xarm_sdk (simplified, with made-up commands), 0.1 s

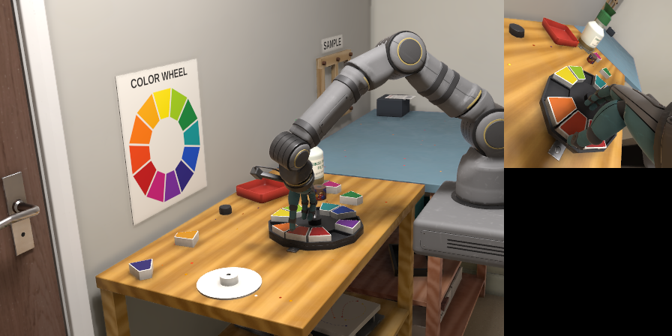R 414 229 54, 10 2 -99, 0 -100 -2, 59, tips 13 2 105, 18 73 106, 4 73 105. Base. Camera -123 1344 552, 48 -83 -29, -87 -49 -6
arm.set_servo_cartesian([413.6, 229.0, 54.4, -178.6, -6.0, -0.4])
arm.set_gripper_position(617)
arm.move_thumb(12.6, 2.0, 104.7)
arm.move_index(18.0, 73.5, 105.9)
arm.move_middle(3.7, 72.8, 105.2)
base.move(0.0, 0.0, 0.0)

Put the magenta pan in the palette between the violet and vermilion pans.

arm.set_servo_cartesian([419.5, 198.1, 90.9, -176.8, -9.0, -1.6])
arm.set_gripper_position(630)
arm.move_thumb(12.7, 3.1, 104.6)
arm.move_index(18.0, 75.9, 105.7)
arm.move_middle(3.8, 75.1, 105.1)
base.move(0.1, 0.0, 0.0)
